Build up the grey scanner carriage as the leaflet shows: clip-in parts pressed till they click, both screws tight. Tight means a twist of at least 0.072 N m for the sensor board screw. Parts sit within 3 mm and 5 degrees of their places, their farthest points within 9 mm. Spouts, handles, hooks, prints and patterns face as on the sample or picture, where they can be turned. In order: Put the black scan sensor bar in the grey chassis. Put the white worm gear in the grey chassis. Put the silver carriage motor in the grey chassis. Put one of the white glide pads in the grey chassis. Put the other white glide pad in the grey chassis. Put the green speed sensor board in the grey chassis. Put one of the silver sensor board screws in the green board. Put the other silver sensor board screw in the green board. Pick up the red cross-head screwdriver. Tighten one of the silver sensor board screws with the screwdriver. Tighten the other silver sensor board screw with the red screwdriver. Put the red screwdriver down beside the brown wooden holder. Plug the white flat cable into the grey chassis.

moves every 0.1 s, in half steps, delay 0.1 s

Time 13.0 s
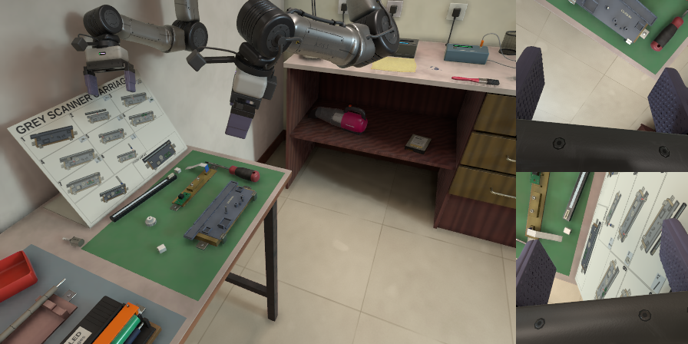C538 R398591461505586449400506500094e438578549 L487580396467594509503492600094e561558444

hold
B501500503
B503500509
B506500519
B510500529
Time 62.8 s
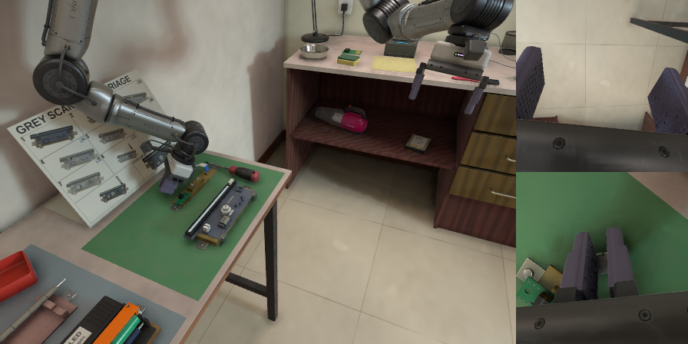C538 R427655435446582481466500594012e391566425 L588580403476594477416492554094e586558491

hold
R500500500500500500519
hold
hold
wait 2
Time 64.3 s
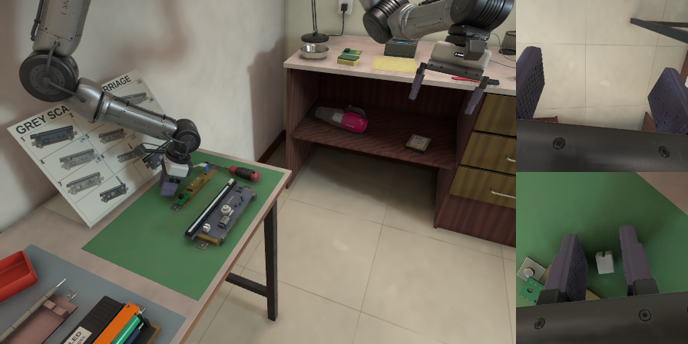C538 R427656435459590486467500594031e385562423 L588580403476594477416492554094e586558491

R498504498515500458500
R498504500517500457500
R498504500515500460500
R500504498513500464500
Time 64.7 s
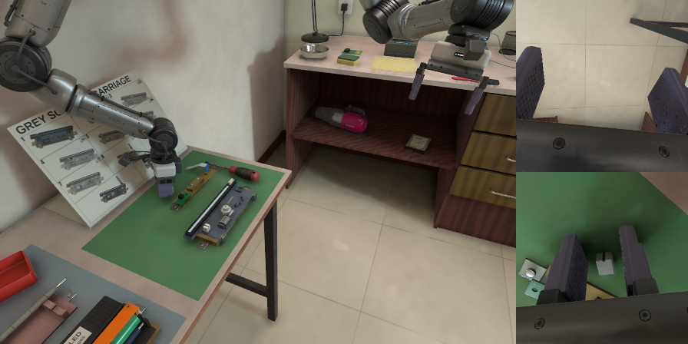C538 R426657435488599496467500594031e376554418 L588580403476594477416492554094e586558491

R500504500512500470500
R500502500509500477500
R500500500506500485500
hold
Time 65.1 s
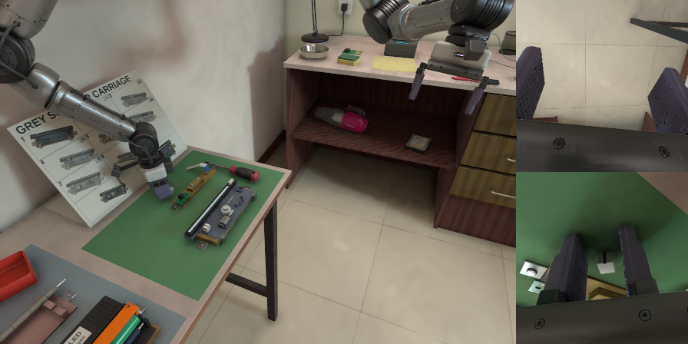C538 R426657435510599504467500594031e371549416 L588580403476594477416492554094e586558491

R500502500500500498500
hold
hold
R500500502500500500468
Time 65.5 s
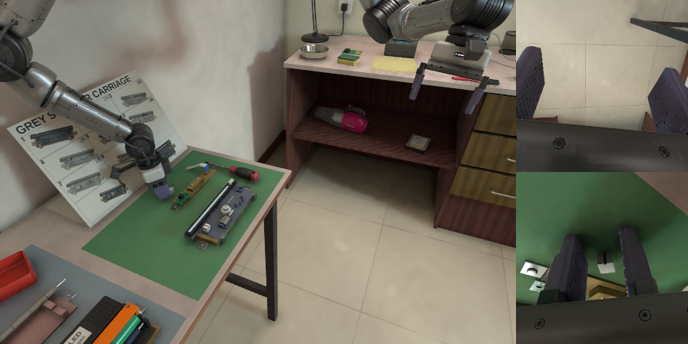C538 R426658435513599505467500594031e371548416 L588580403476594477416492554094e586558491

hold
hold
hold
hold
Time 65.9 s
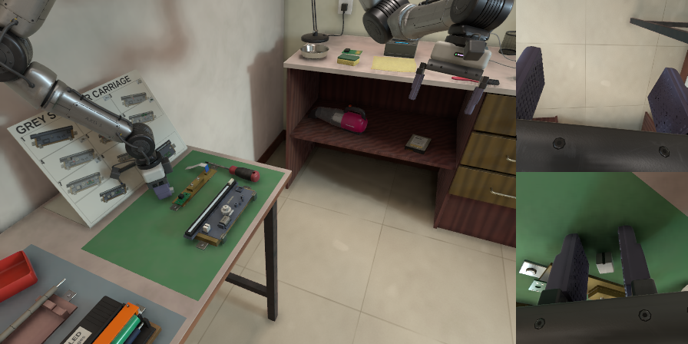C538 R426658435513599505467500594025e371548416 L588580403476594477416492554094e586558491

hold
hold
hold
R500490498498498500500
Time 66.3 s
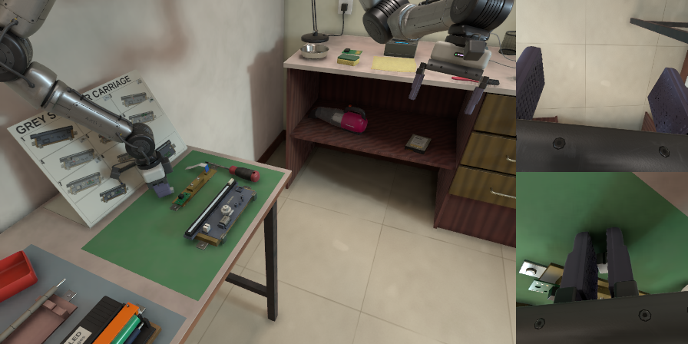C538 R426658435513599505467500594012e371548416 L588580403476594477416492554094e586558491

R500476498492496503500
R496470497483490508500
R496474497470482516500
R496480499461476523500
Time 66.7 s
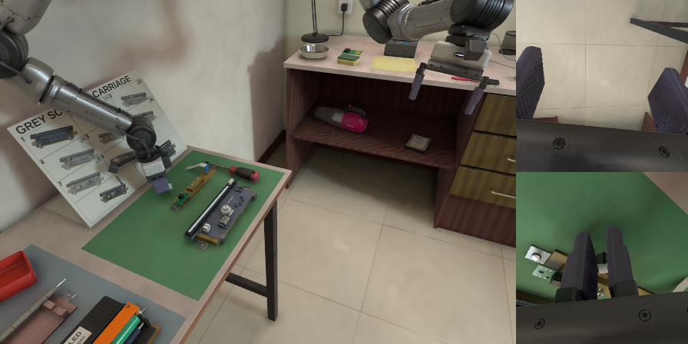C538 R425653434509600497461506592012e369547417 L588580403476594477416492554094e586558491

R496484501457474526500
R494484503457472530500
R493486505458472532500
R493488507458474536500
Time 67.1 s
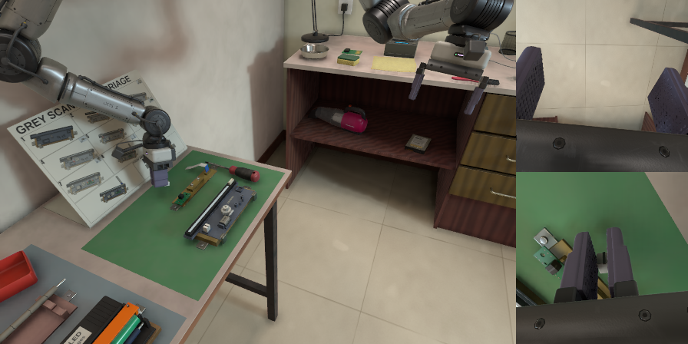C538 R424649434493594467441522578012e370551423 L588580403476594477416492554094e586558491

R491490509461476537500e535538536
R491490511463478539500
R491492511463480541500
R492494513464482545500
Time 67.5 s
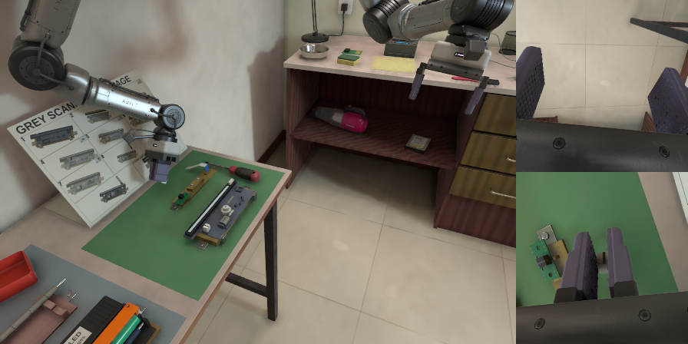C538 R422647436477577440423523559012e377559431 L588580403476594477416492554094e586558491

R492498513466482547500
R493500509467486545500
R495502505471488542500e548530546
R496512503480492533500
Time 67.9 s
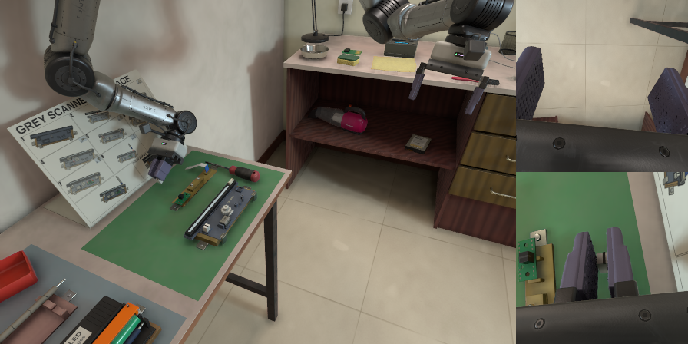C538 R421647439464550421411507545012e387566440 L588580403476594477416492554094e586558491

R498528502490498517500
R500530500497500504500
R500518500
hold
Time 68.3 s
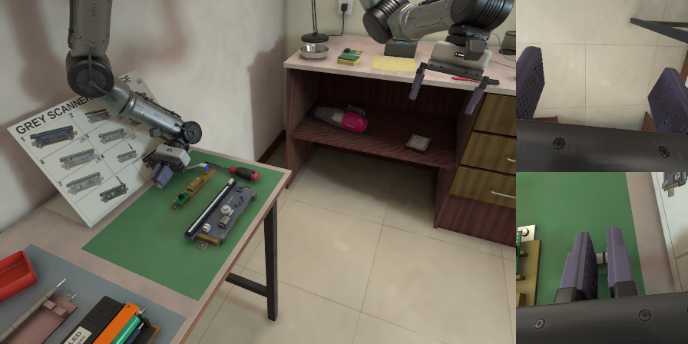C538 R420651439461539417410500543012e395571446 L588580403476594477416492554094e586558491

hold
R500500500500500500500
R500500500500500500519
hold
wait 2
